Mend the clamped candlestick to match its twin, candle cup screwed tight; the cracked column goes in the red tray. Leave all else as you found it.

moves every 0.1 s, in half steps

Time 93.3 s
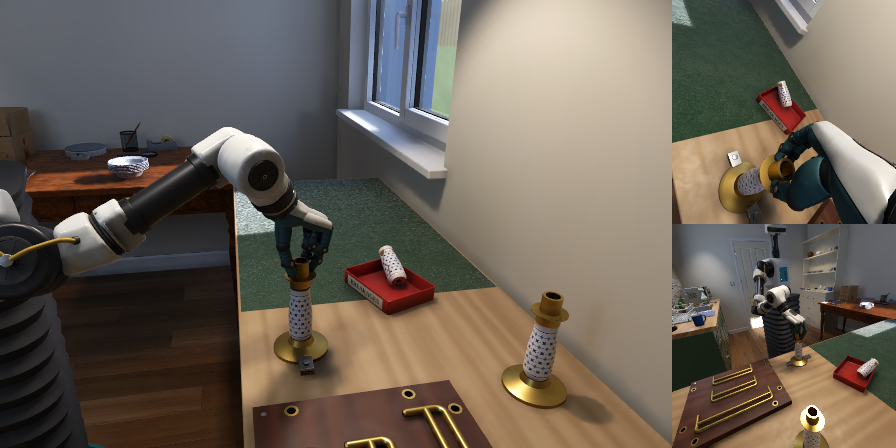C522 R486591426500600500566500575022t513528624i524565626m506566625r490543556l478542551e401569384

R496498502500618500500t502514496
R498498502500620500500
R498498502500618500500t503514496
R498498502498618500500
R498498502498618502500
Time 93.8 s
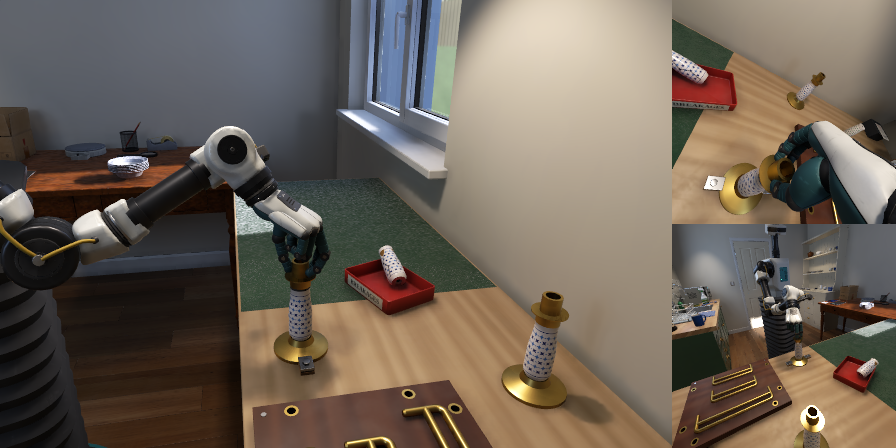C522 R486591426500600501597500475022t514528624i524565626m506565625r490543556l478542551e393576406

R498498502498618502500
R496498502498618502500
R496496502498618502500
R498496502498618502500t503516496
R496496502498588502500
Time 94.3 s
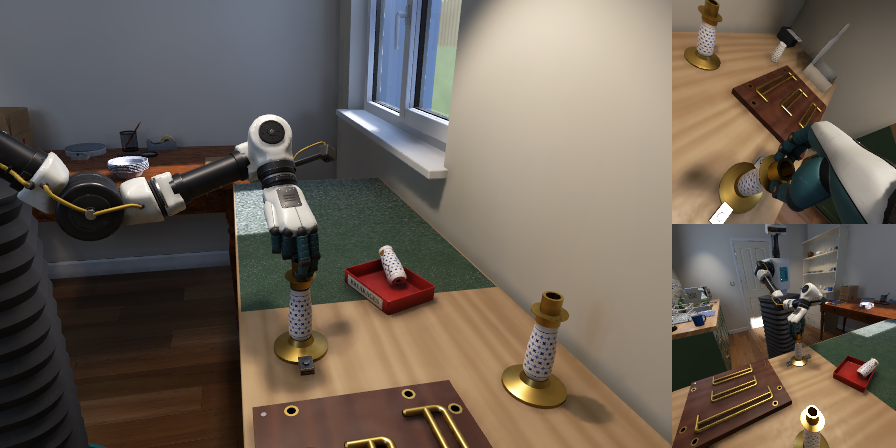C522 R487591426500600501541501409022t514528624i524565626m506565625r490543556l478542551e402565426

R496496502498548500500
hold
hold
R496496502500498500500t502514496
R496496502500492502500t501507498i499496499m500497499
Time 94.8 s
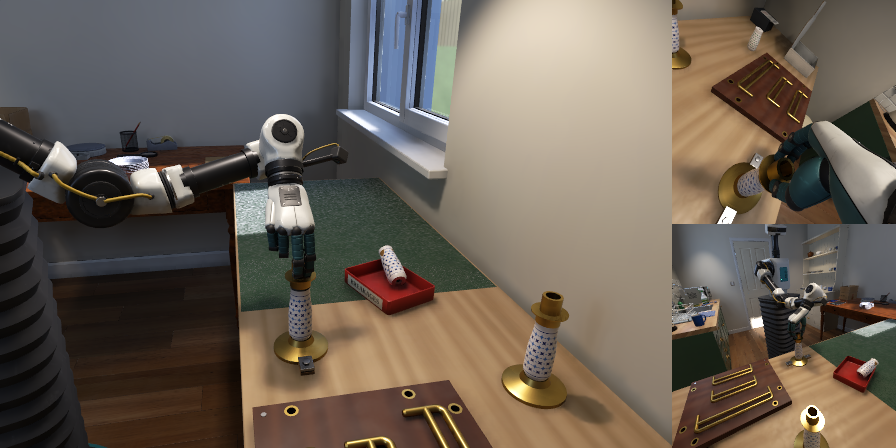C522 R487591427500600500522500402022t515528624i524565626m506565625r490543556l478542551e405560428

R496496502500482500500t499500500i500501500m500501500
R496496502500456500500t499497500i500502500m500502500
R496496502500428500500t499495500i500504500m500504500
R496496500500402500500m500504500
R498496498500386500500
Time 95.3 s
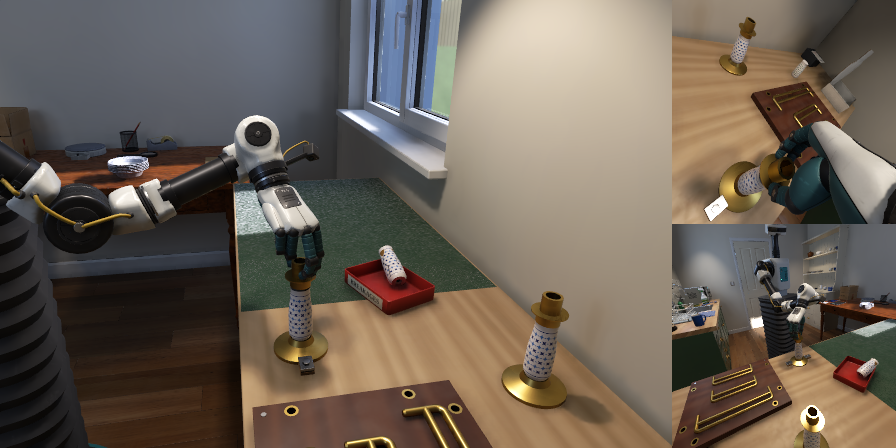C522 R486591427500600500569500428032t515523624i524570626m505570626r490543556l478542551e398569423

R498496498500378500500i500502500m500501500r500499501l500499501
R498496498500376500500i500501500r500499502l500500503
R496496500500378498500m501499500r500498506l500499504
R496496500502380498500i500499500r500499504l501498506
R498496500502380500500r500498506
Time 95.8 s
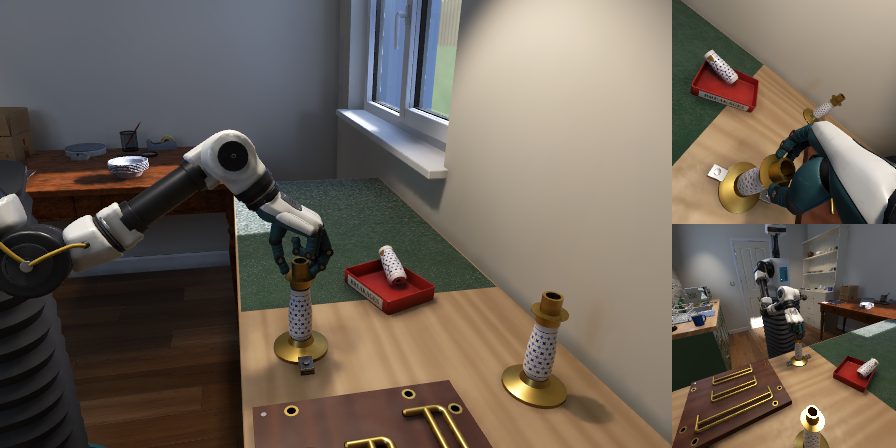C522 R486591426500600500597500523033t515523624i524571626m506570626r490541561l478540556e393576400

R498496500502380502500r500499505l500500502
R498496500500382502500r500499503l500500502
R498496500502384500500r500500502
R500496500502386500500
R500496498502388502500l501499501
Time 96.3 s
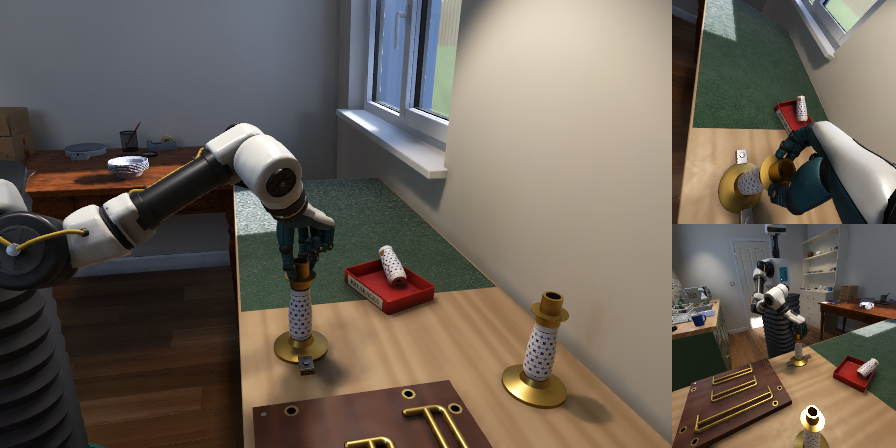C522 R486591426500600499535500594032t515523624i524570626m506570626r490540566l478540559e404565384

R500494500502394502500
R498494500502404500500
R498496502500412500500
R496494500500430500500
R496494502500458500500
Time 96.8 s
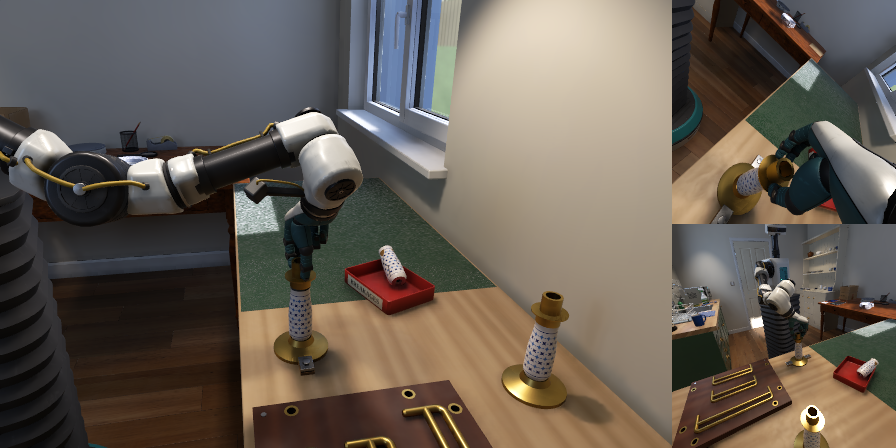C522 R487591426500600501463499593032t515523624i524570626m506570626r490540566l479539560e420549399

hold
hold
hold
R496496500t500504500i500494500m500496500
R496494500500502500500t500505500m500494500
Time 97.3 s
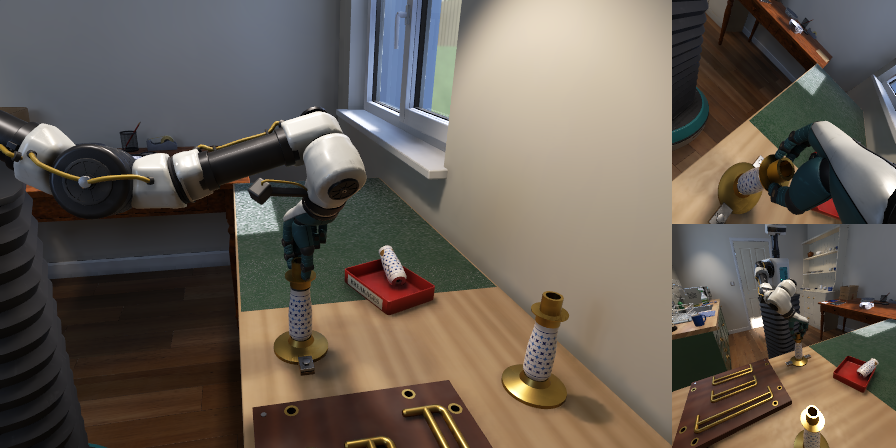C522 R487591426500600500461500592028t515525624i524567626m506568626r490540566l479539560e421546400

R496494502500504500500t500505500
R496496500500508500500t501500500i499497499m500499499
R496496500500520500500t501507498i499494498m500497498r500500499l500500499
R496496498500538500500t501513496i499492497m500494497r500500497l500500497
R496496498500564498500t501512497i499493498m500495498l501500497
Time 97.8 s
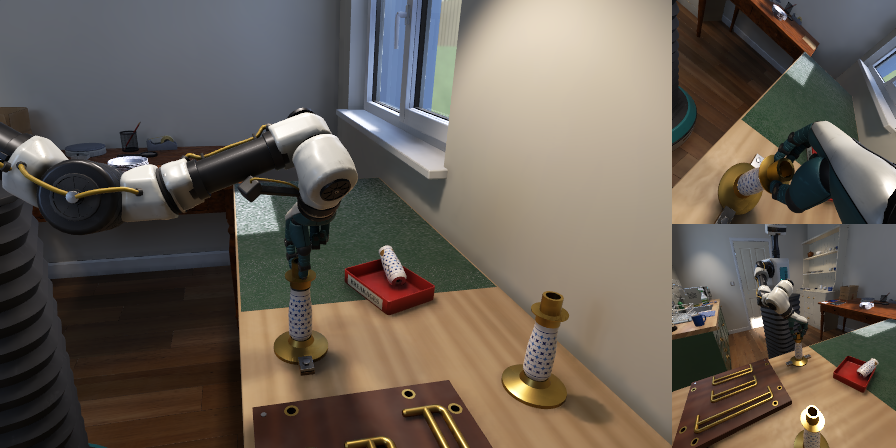C522 R487591426499600500479500598022t514528624i524564625m507566625r490540564l479539558e418551396

R496496500500586498500t502513497i498492498m499494498r500500497
R496496500500602500500t503515496i498490497m499492497r500500497l501501497
R496496500500610500500t503517495i498489497m499491497
R496496502500614500500t503516495r500500497l500500498
R496496502500616498500t503515496i498490497m500492497r500500497l500500498
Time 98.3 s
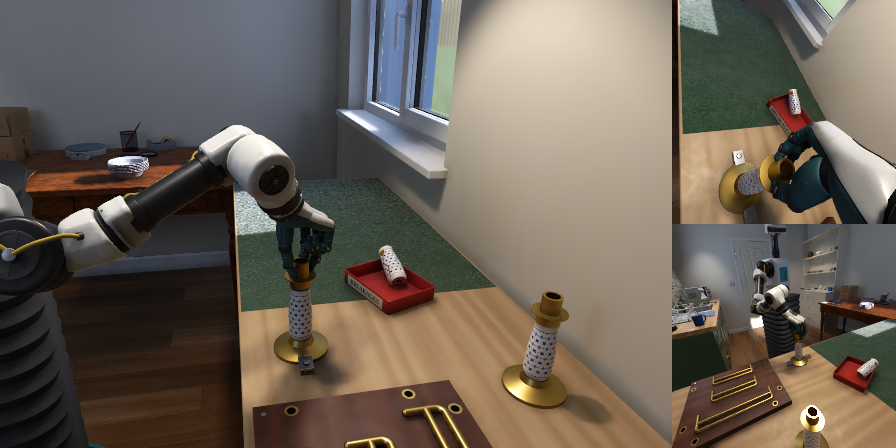C522 R486591426499600500562500579021t514528624i524565626m506565625r490540560l479540554e403566383

R496496502500616498500t503514496l500500498
R496496502500618500500
R496496502498618500500t503513497m500493498r500501498l500501498
R496496502498618500500
R496496502498618500500i499491498
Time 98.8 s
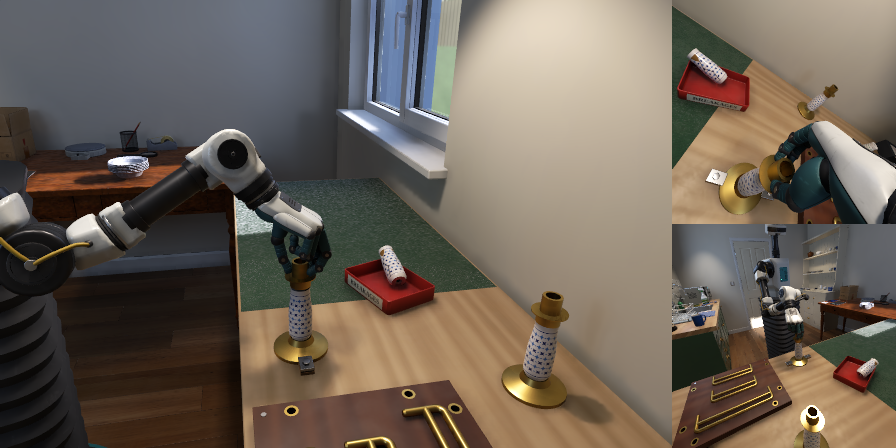C522 R486591426500600501600500492022t514528624i524565626m506565625r491541557l479541551e393576402

R496496502498618500500t503512497r499502499l500501499
R496496502498618502500t503511497i499492498m500494498
R496496502498616502500t503510498m500495498
R496496502498616502500t502509498i498493498r500501500
R496496504496614502500t502509498m500496499
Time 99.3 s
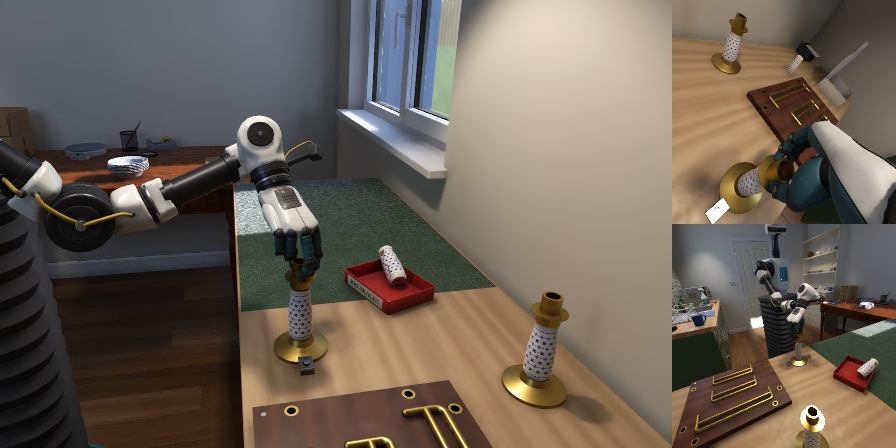C522 R487591426500600501549501413022t515527624i524564626m506565625r490542556l478542551e399568423

R496496502496586502500t502508498i498494498
R496494502498542500500
R496496502500512500500t502507498
Rt502506499i499495499m500497499
Rt502507499l500500501
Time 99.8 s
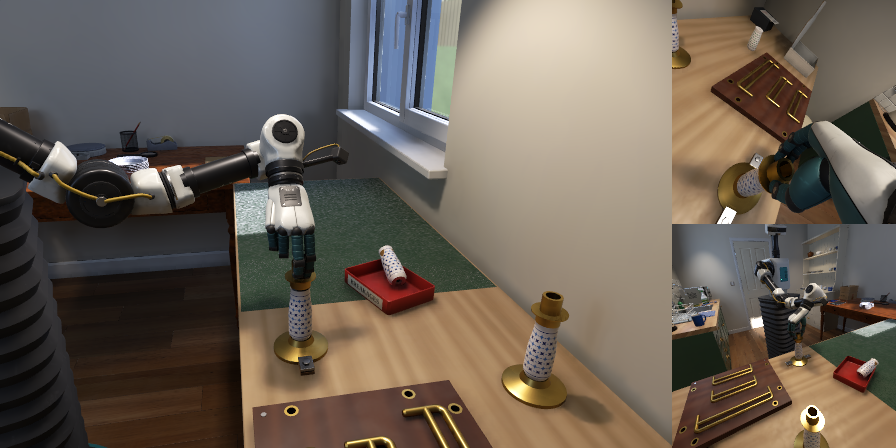C522 R487591426500600500522500402023t515527624i524565626m506565625r490543556l478542551e405560428

R496496502500498500500t501505499i499496499m500498499
R496496502500492500500t500501500i500499500m500499500l501500500
R496496502500478500500t500498500i500501500m500501500l500500499
R496496502500450500500t500496500i500503500m500503500
R496496500500422500500t500496500i500503500m500504500
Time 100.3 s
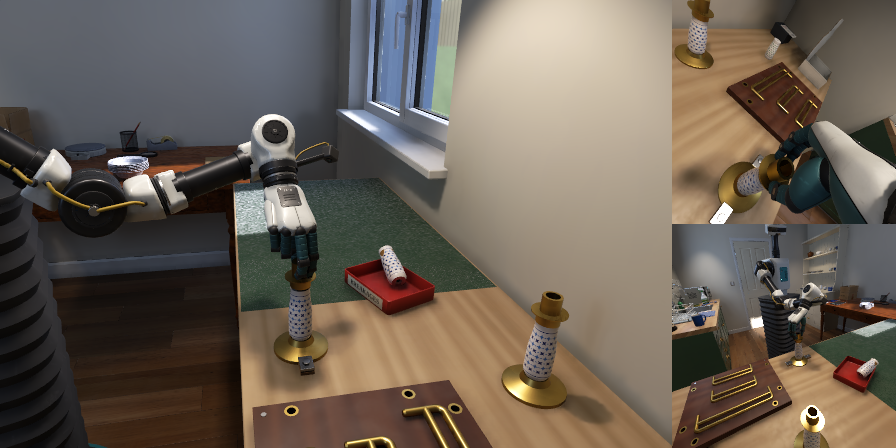C522 R486591427500600500543500410029t515525624i524568626m506568626r490543556l478542550e403563427

R496496500500398500500t500498500
R498496498500384500500
R498496498500378500500i500502500r500499502l501500501
R498496498500376498500i500501499r500498503l501497503
R498496500502378498500r500498506l500499504
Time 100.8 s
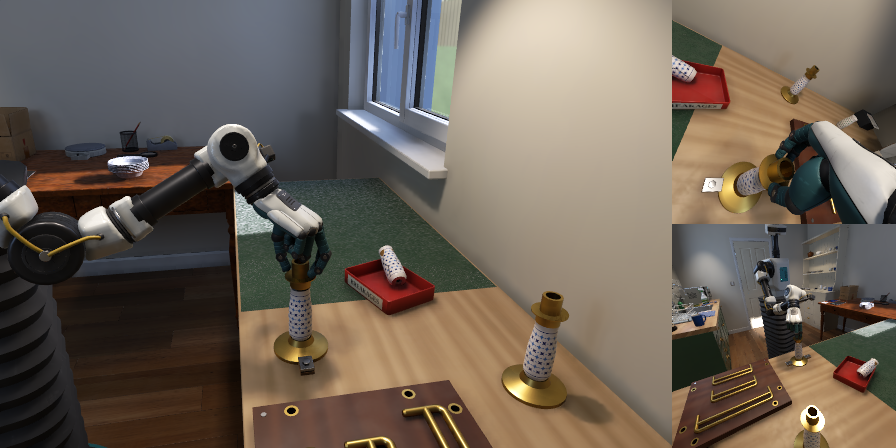C522 R486591426500600499599500487032t515523624i524570626m506570626r490541559l478540552e393576409

R496496500502380500500r500499505l501498504
R498496500500380500500l501500505
R498496500500382500500r500500502
R498496498502384500500r500500502l500500503
R498496498502386502500r500500502
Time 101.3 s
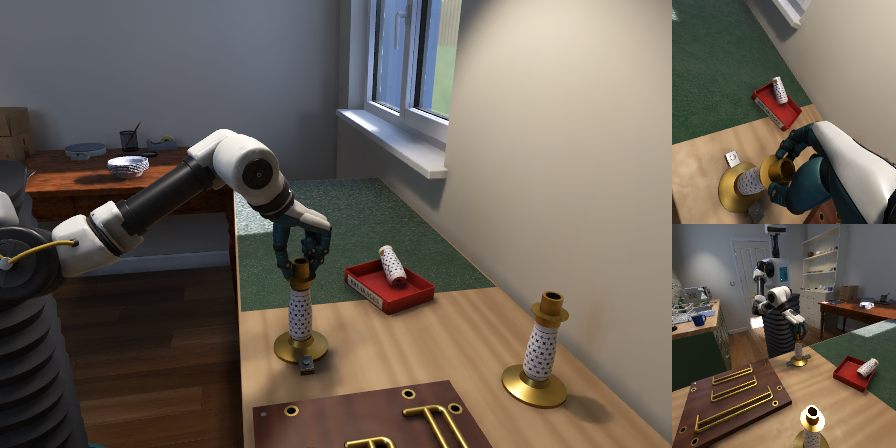C522 R486591426501600499564500577032t515523624i524570625m506570626r490541564l479539558e399570385

R500496498502388502500r500500502l500500502
R500496500502388502500
R500494500502394500500
R498494502502406500500
R498494502500416500500
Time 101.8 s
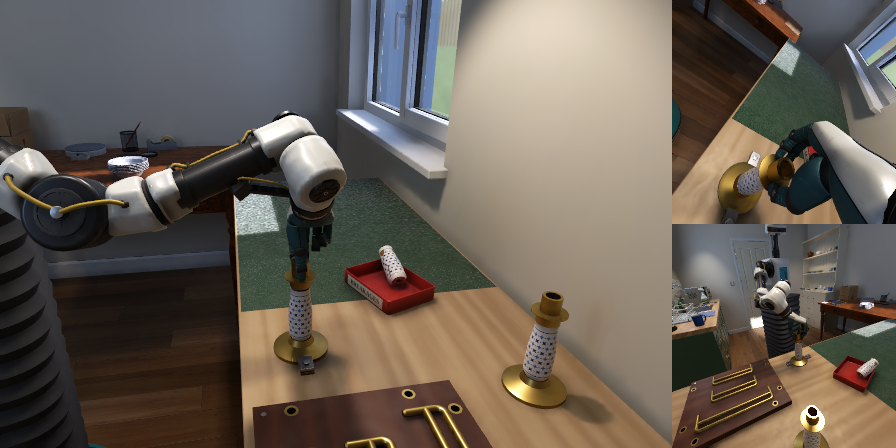C522 R487591426500600500482500598032t515523624i524570625m506570626r490541566l479539560e415555392

R496494500500436500500
R496494502500464500500
hold
hold
hold
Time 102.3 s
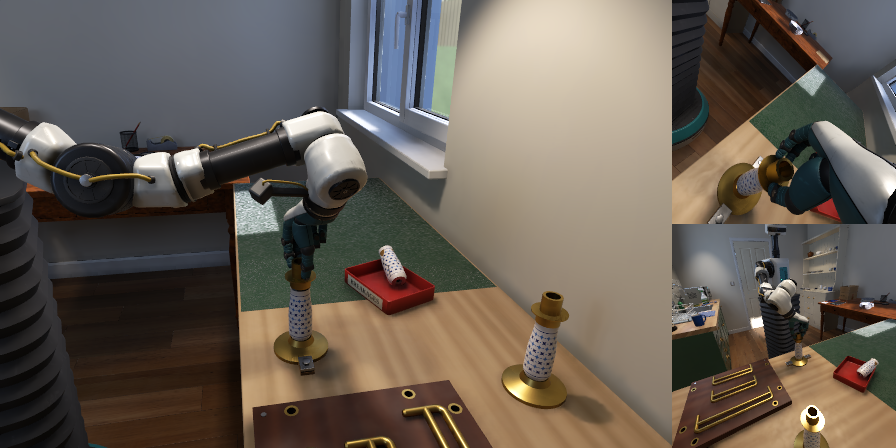C522 R487591426499600501461499592032t515523624i524570625m506570626r490541566l479539560e421546400

hold
R496496500
Rt500505500i499495500m500494500
hold
R496496500500504498500t500505500i500495500
R496496500500506500500t500504499i500499500m500497499
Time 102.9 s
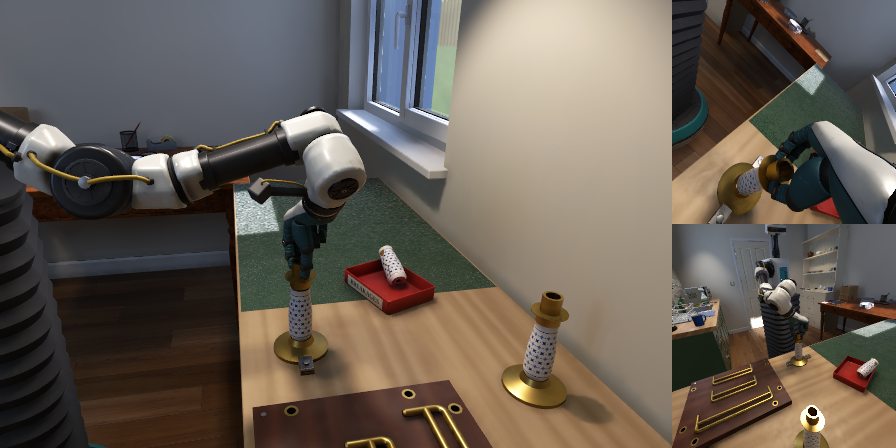C522 R487591426500600500462500593025t515526625i524566625m506566626r490541566l479539560e421547400

R496496500500514500500t501514496i499495498m500493497r500500498l500500498
R496496500500526500500t502522493i498491497m500489495r500500497l501500497
R496498500498550498500t502520494
R496496500500576500500i499490498m499489496r500500497l501501497
R494496500500594500500r500500497
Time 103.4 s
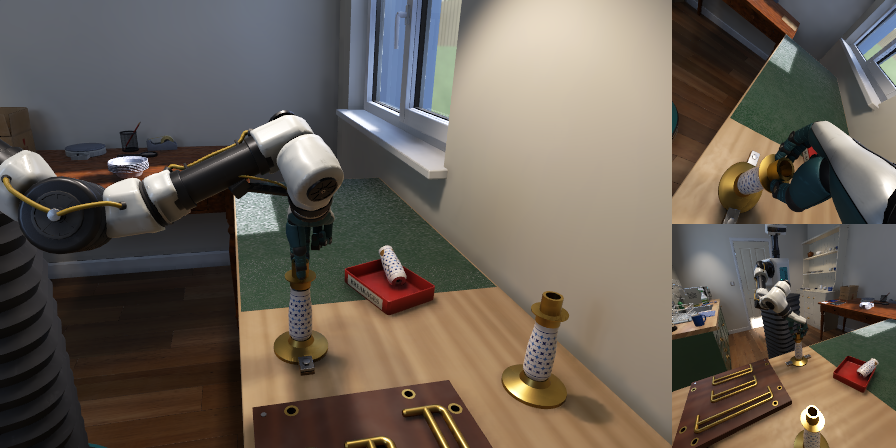C522 R487591426500600500501500600022t514529624i524565625m506565625r490541562l479540556e414556392

R494496500500608500500i499491497m499490496l500500498
R496498502500612500500t504517495i499492497r500500497l500500498
R496498502500616498500t504515496i499493498m500491497l500500498
R496496502500616498500r500501497l500501498
R496496502500618498500l500501498
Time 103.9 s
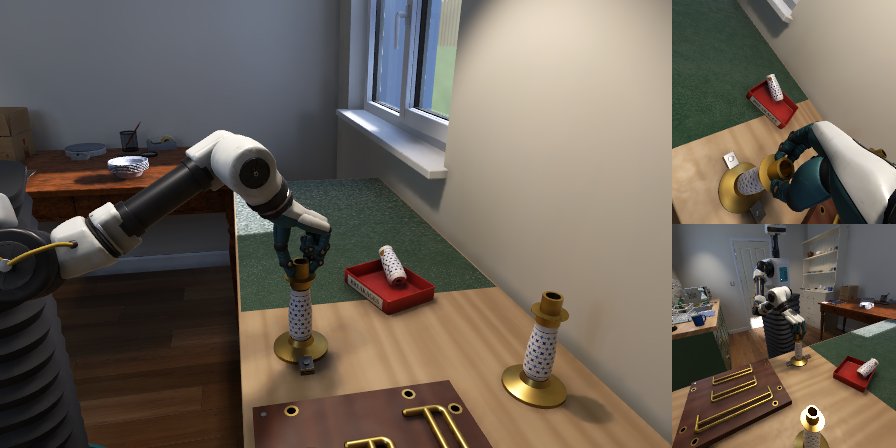C522 R486591426500600500582500557022t514529624i524566625m506566626r490541558l479541553e399571385

R496498502500618500500t504514496
R496498502498618500500i498493498m500492497r499501499l500501498
R498496502498616500500t503513496
R498496502498616502500t503513497
R498498502498616502500r500501499
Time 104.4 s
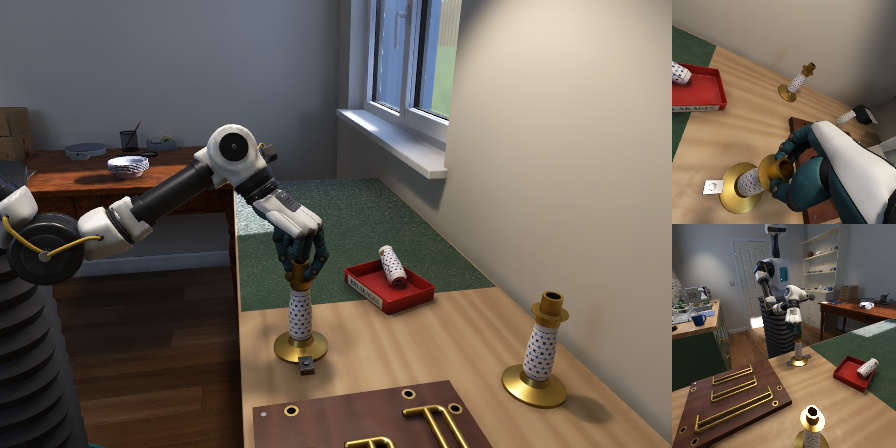C522 R486591426500600502593501463022t515528624i524566625m506565625r490542556l478542551e393576409

R498498504496616502500
R498496504496616502500t502514496
R498496504498616502500
R496496502498606500500
R496496502498566500500
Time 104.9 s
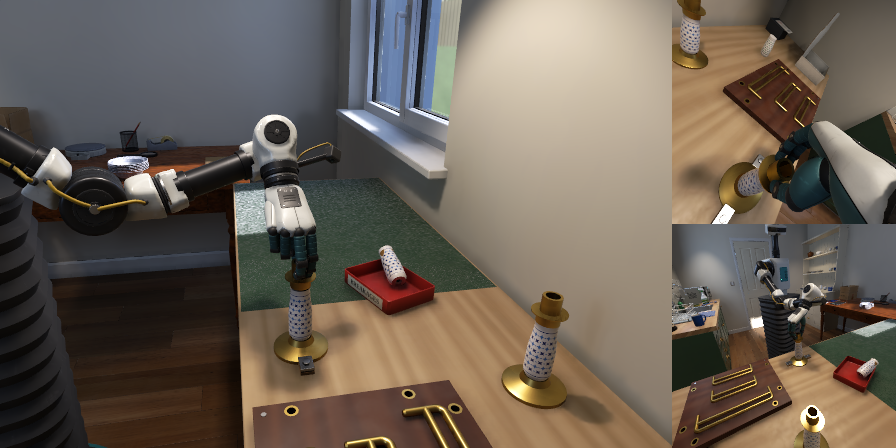C522 R487591426501600500526500404022t514528624i523565625m506565625r490543556l478542551e403563427

hold
hold
hold
R496496502500494500500t502509498i499496499m500496499
R496496502500484500500t500502500i500499500m500499500
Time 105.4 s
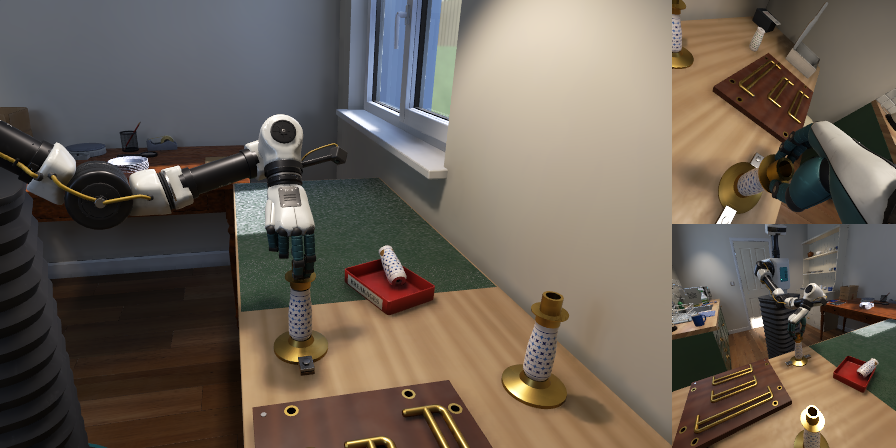C522 R486591426500600500525500403023t515528624i523566625m506565626r490543556l478542551e405560428

R496496502500456500500t500498500i500501500m500501500
R498496502500428500500t499496500i500503500m500503500
R498498500500402500500i500503500m500503500
R496496500500386500500
R496496498498378500500i500500499
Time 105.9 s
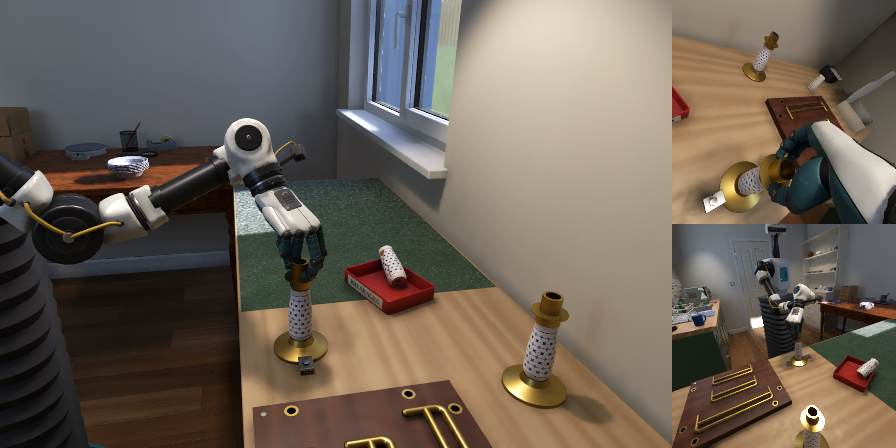C522 R486591427499600500583501444030t514524624i524570625m505569626r490543556l478542551e396572419

R496496498500376498500i500499500m500501500r500499502l500499501
R498496498500378498500r500500503l500499503
R498496500500380500500i500501500r500499503l500499503
R498496500500382500500t501500500i500501500m501501499r500497504l501499505
R498496500502380500500r500498506
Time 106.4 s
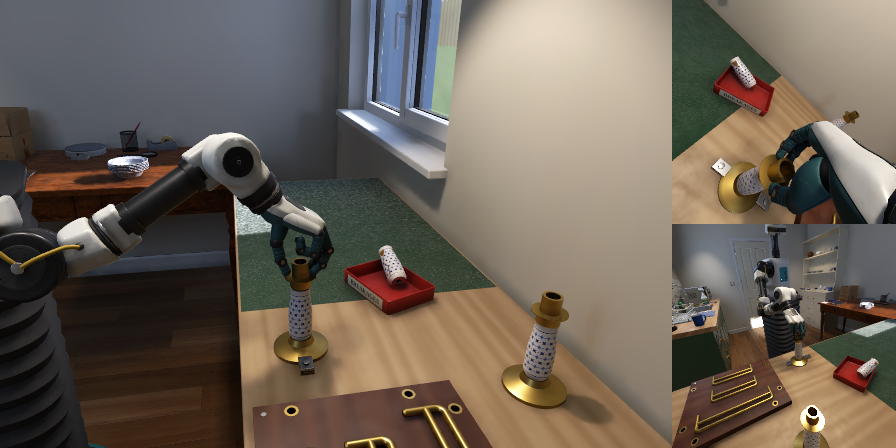C522 R486591426500600499591500542031t515524624i524570625m506570625r490540561l478540555e395575394

R498496500502382502500l500500503
R498496500502386502500r500501503l500500502
R498496500502388502500r500500502l500500502
R500496498502388500500
R500494500502392500500r500500501
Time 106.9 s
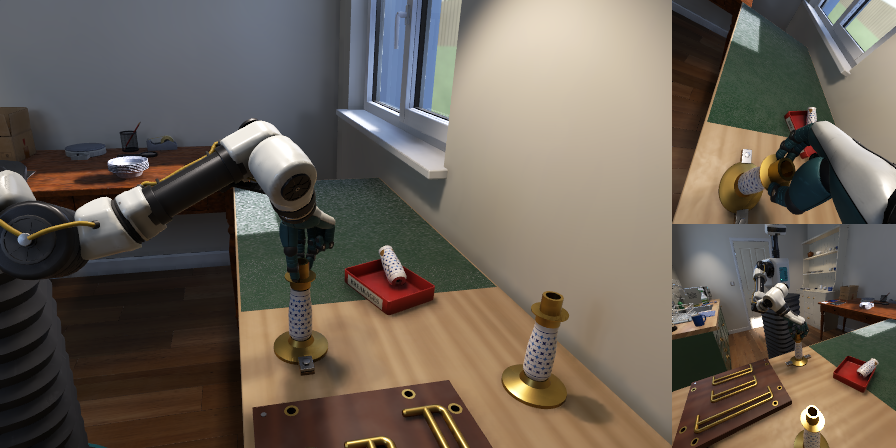C522 R487591426500600500517500599031t515524624i524570625m506570625r490540565l478540559e408562386

R500494500502404500500
R498496502500414500500l501499501
R496494500500430500500
R494494502500458500500
hold
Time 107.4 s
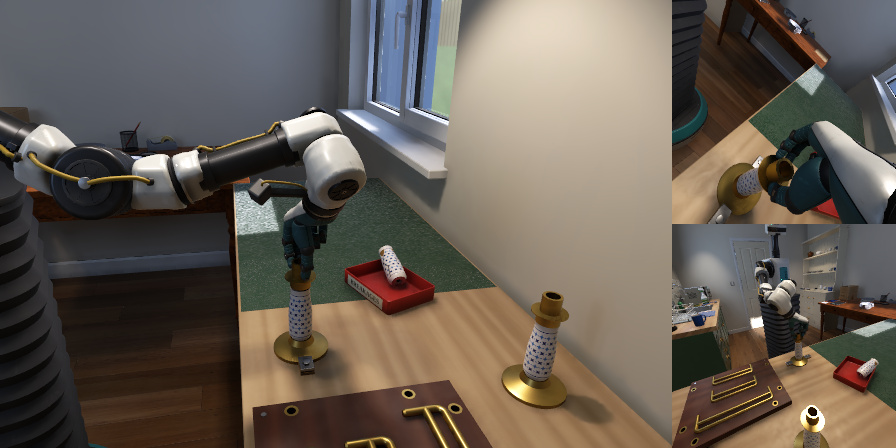C522 R487591426500600501461499592031t515524624i524570625m506570625r490540566l479539560e421547400

hold
hold
hold
Rt500503500i500497500m500497500
R498496502500502500500t500505500i500496500m500496500
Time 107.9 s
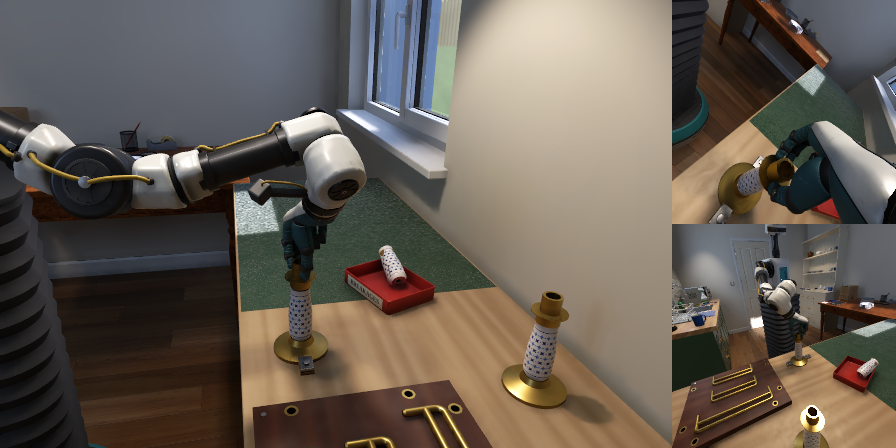C522 R487591426500600500461499592028t515525624i524568625m506569625r490540566l479539560e421546400

R498496502500504500500i500496500m500496500
R496496500500508500500t500499500i500496500m500496500
R496496500500520500500t500510497i499496499m500496499r500500499l500500499
R496496500498538500500t502522493i499491497m499492497r500500497l500500497
R496498498498564498500t502524492i498491497m499492496
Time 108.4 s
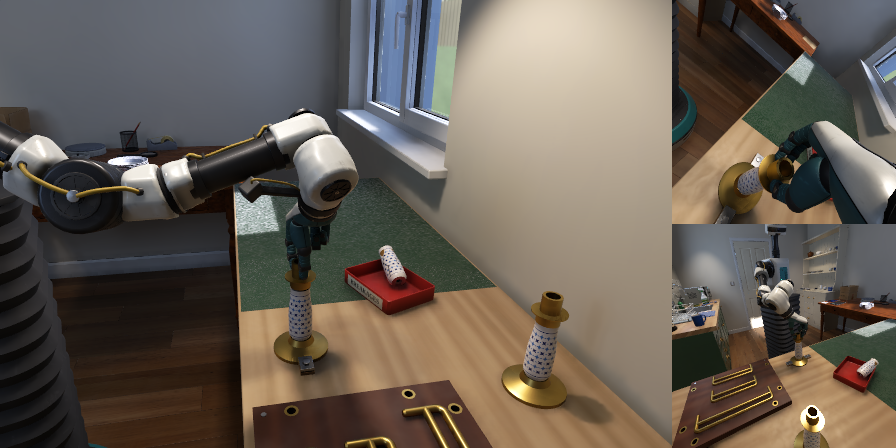C522 R487591426499600500479500598022t514529624i524565625m506565625r490540564l479539558e418551397

R496496500500586498500t503521493i498490497m500491496r500500497l501500497
R494496500500602498500i498489497r500500497l501501498
R496496502502610500500t503521493m500490496l501501498
R496496504502614500500t503522493i498488496r500500497l500500498
R496496504500616500500t504521494i498489497l500500498
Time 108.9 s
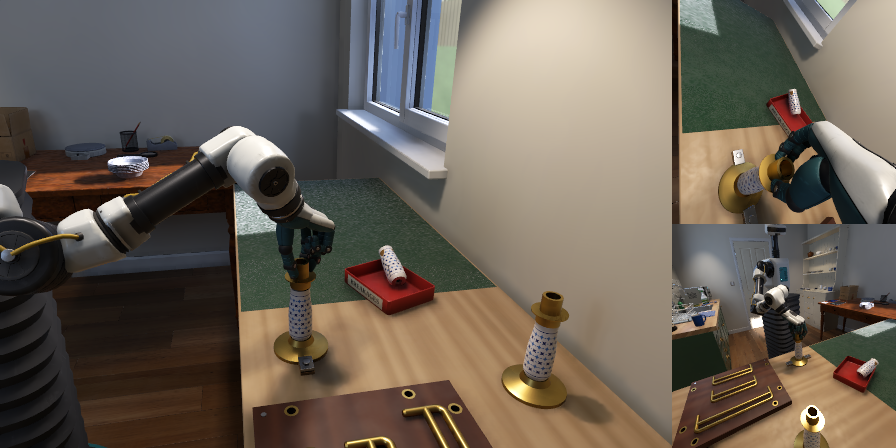C522 R486591426500600500562500578021t514529624i524566625m506566624r490540560l479540554e403567383

R496496504500618500500t504519494i498490497m500491497r500501497l500500498
R498496504500618500500l500501498
R498496504500616500500t504517495m500492498
R498496504498616500500i499491497r499501498l500501499
R498496502498616500500t504516496i499491498l500501499
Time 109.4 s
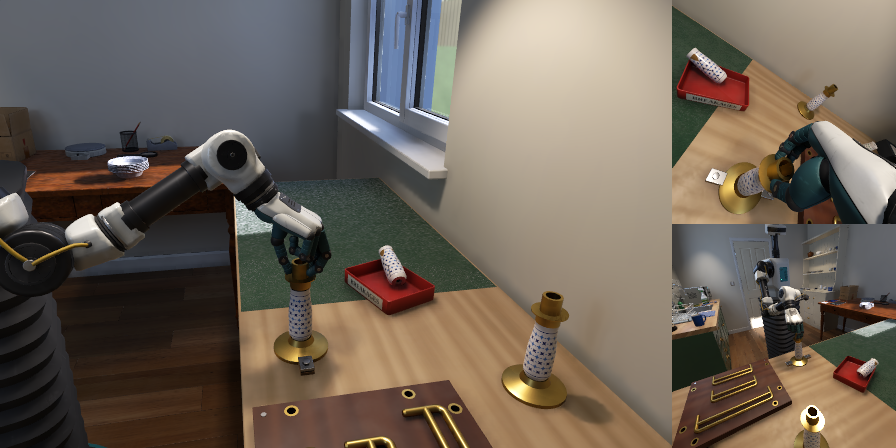C522 R486591426500600501600500492022t515529624i524566625m506565625r490541557l478541552e393576402

R498496504498618502500t503515496i499492498m500493497r500501499
R498498504498616502500m500494497r500502499
R498498504498618502500t503514496i498493498m500495498
R498496504498616502500t504513496i498494498
R498496502498616502500
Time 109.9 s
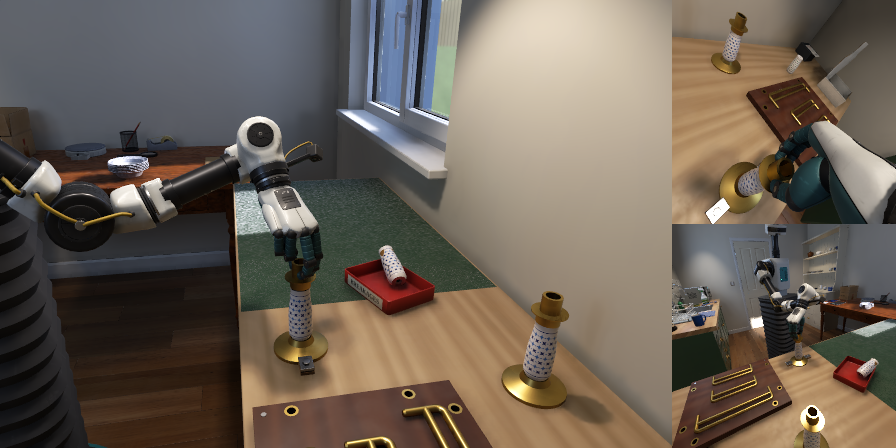C522 R486591426501600501549501413022t514528624i524566625m506566625r490543556l478542551e399568423

R498496502498586502500t504514496i499493498
R498494502498544502500t504516495i499492498m499493497
Rt505519495i499491498m499492497
hold
hold
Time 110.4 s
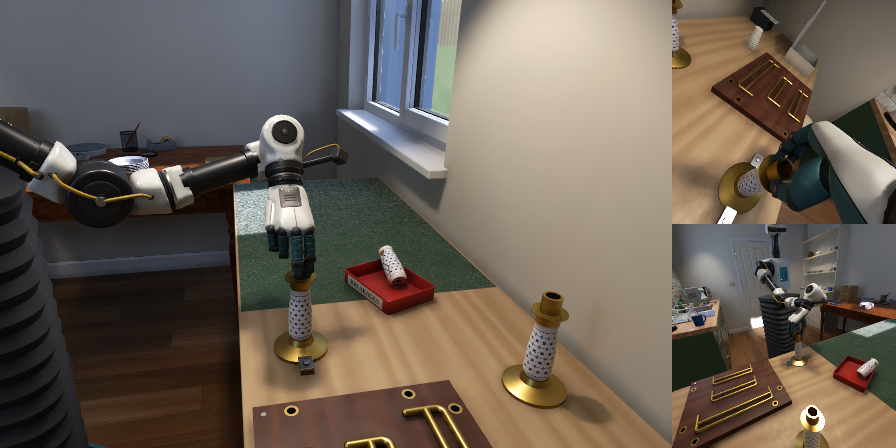C522 R487591427500600500522500402021t515529624i524565625m505565625r490543556l478542551e405560428

R496496502500492500500t503512497i499494498m500495498
R496496502500482500500t500503499i500499499m500499499
R496496502500456502500t500498500i500501500m500502500
R498496500500428502500t499496500i500503500m500504500
R498496500500402502500
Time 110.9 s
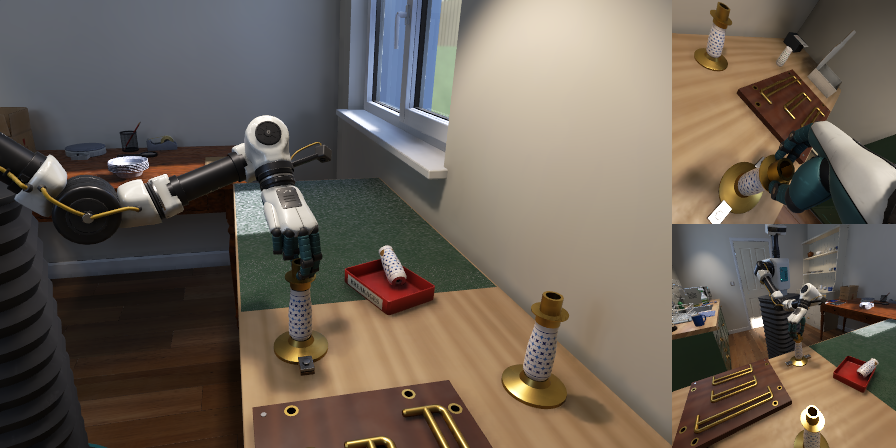C522 R487591427500600500554500416028t515525624i524568625m505568625r490543556l478542551e401566425

R496498500500386500500
R494496500500378500500t500499500r500499502l500499501
R496496498500374498500t500499500i500501500m501500500r500498504l500499503
R496496498500376498500m501501500r500499503l500499503
R498498500500380500500r500499506l501499506
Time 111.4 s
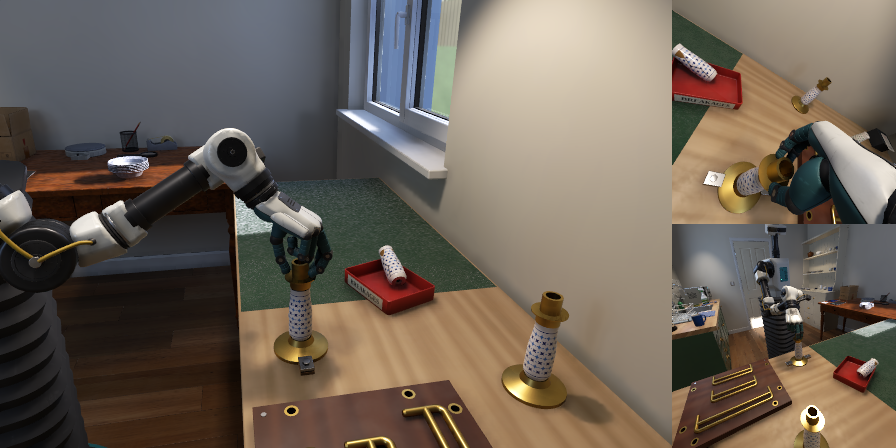C522 R486591426500600500600500503031t514524624i524570625m506570625r490541559l478540554e393576405

R498496502500382500500
R498496502502382500500r500500504l501499504
R496496500502382502500r500500502l500500502
R498496498502384502500r500500502
R500494500502386502500l500500501
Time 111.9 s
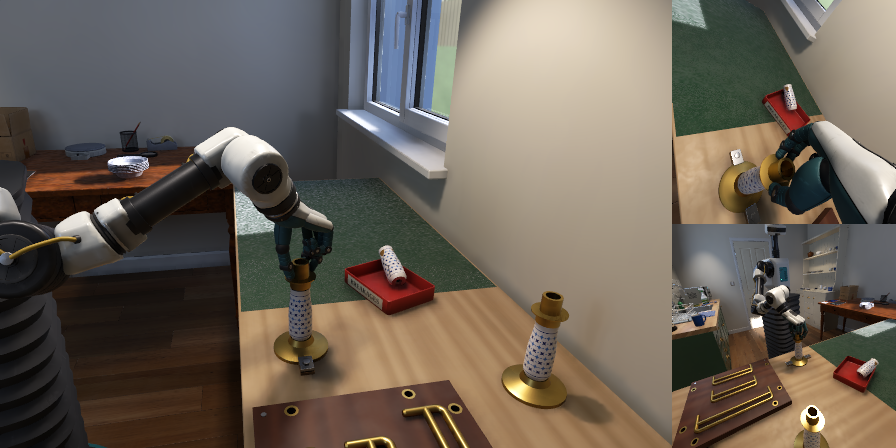C522 R486592426500600499552501585031t514524624i524570625m506570625r490541565l478539559e401568384

R500496500502386502500r500499501
R500494502502392502500
R498494502502404500500
R498494502500414500500
R496496500500430500500
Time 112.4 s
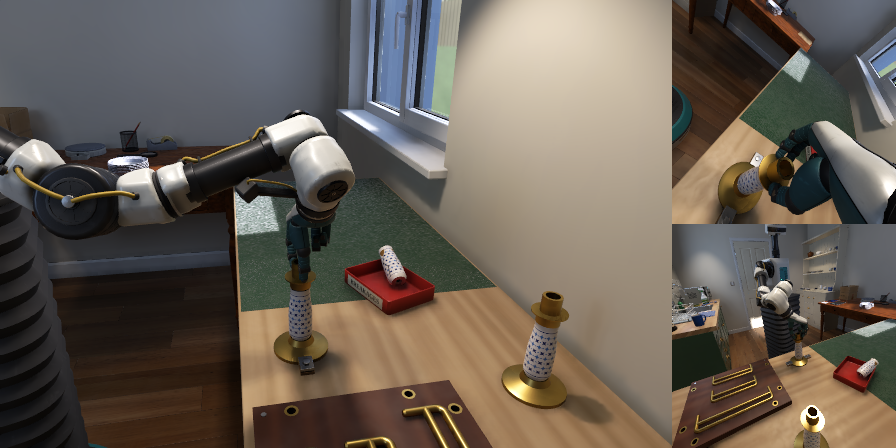C522 R487591426500600500472500596031t514524624i524570625m506570625r490540566l478539560e417552395

R496494502500458500500
R494496500
hold
hold
Rt501503500i500497500m500498500
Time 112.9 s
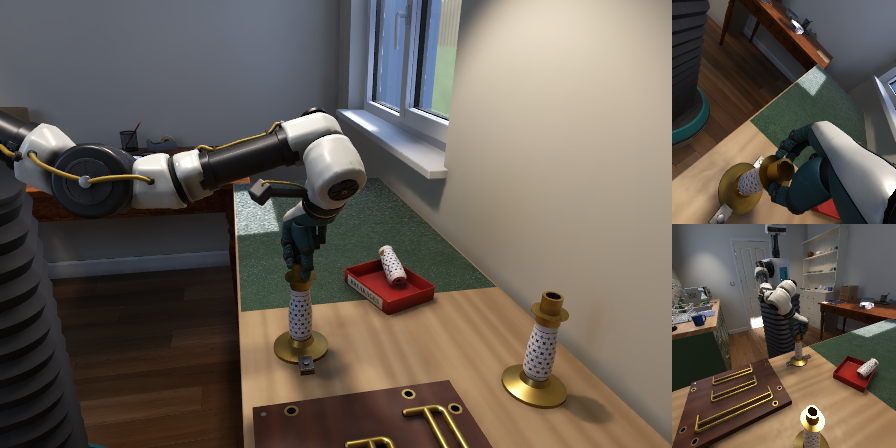C522 R487591426500600500461500592031t514524624i524570625m506570625r490540566l478539560e421546400

R498496500500504500500t501505500i500496500m500496500
Ri500496500
R496496500500508500500t500499500i500496500m500496500
R496496500500520498500t500505499i499498500m500499500
R496496500500538498500t501517495i498493498m500494498r500501498l500500498
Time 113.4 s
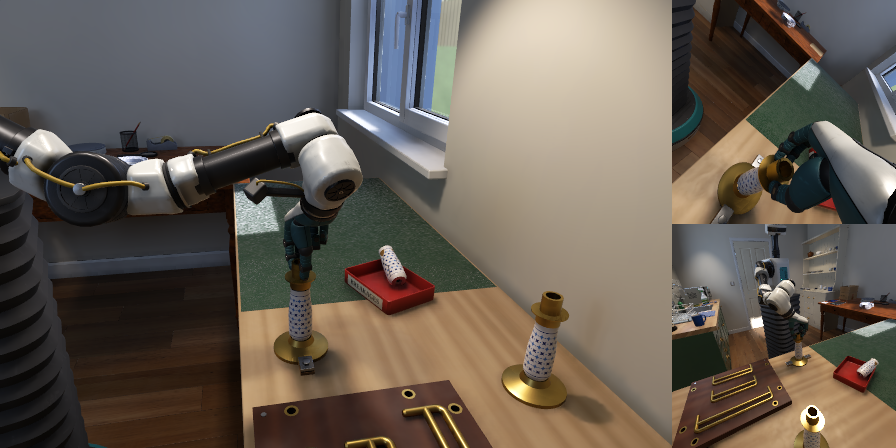C522 R487591426500600500470500595024t515527624i524566626m506567625r490540566l478539560e420549398

R496498498500564500500t503527491i498489496m499490496r500500497l501500497
R496496500500586500500i498488496m499489495r500500497
R496496502500602500500i498487496r500500497l501501497
R496496502500610500500t503522493m500489496r500500497
R496496502500614500500t503521494i498488497m500490497r500500497l500500498
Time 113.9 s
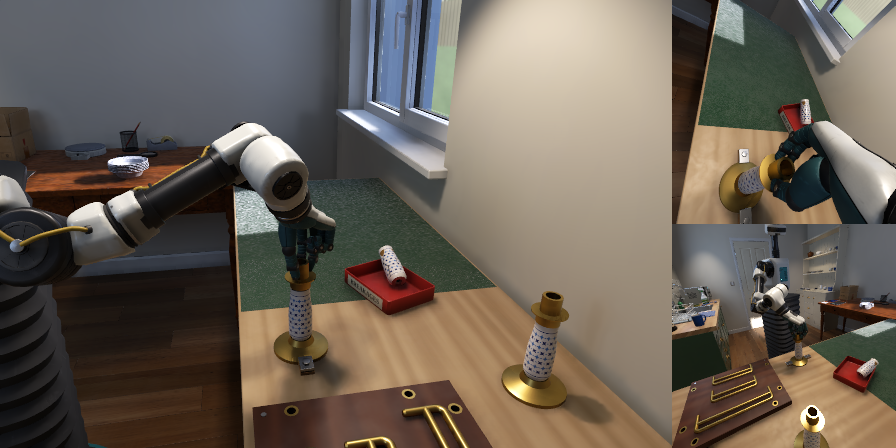C522 R486591426500600500546500589021t514530624i524566625m506566624r490540561l479540555e406564384

R496496502500614500500t503519494i498489497m500491497r500500497l500500498
R496496504500616498500t503517494m500492497l500500498
R498496502500616498500t503516495i498491497r500501497l500501498
R498496502500618500500t503514496m500493498l500501498
R498496502500616500500i499492498m500494498
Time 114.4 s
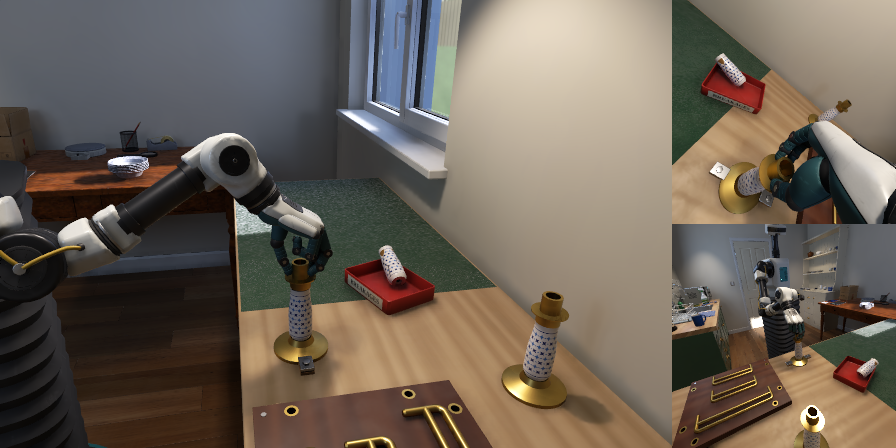C522 R486591426500600501599500511022t515529624i524566625m506566625r490541557l478541552e394576396

R498496502498616500500i499491498r499501499l500501499
R498496502498618502500
R498496502498618502500t502514496r500502499
R498496502498616502500i498492498
R498496502498616500500t502513496
